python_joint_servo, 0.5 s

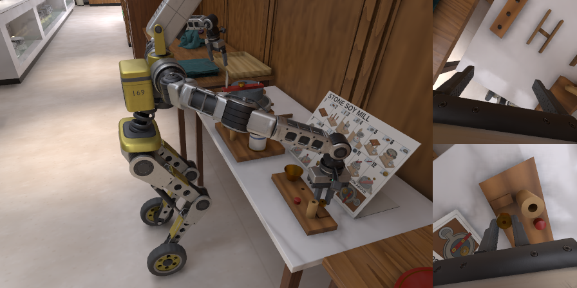R joints 98 68 -122 48 -71 74 82, 428 -620 57, 0 0 -100, -97 26 0, 25. L joints 135 69 -115 123 -82 92 70, 385 301 252, 24 9 -97, 34 -94 0, 110. Torso joints 316. Base. Camera -108 -1144 697, 27 80 -54, 95 -31 1
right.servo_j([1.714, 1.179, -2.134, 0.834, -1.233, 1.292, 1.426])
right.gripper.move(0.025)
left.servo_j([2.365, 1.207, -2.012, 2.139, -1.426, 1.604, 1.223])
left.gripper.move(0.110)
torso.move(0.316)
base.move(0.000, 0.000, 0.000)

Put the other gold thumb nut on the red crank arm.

right.servo_j([2.011, 1.296, -2.082, 1.237, -1.432, 1.529, 1.555])
right.gripper.move(0.000)
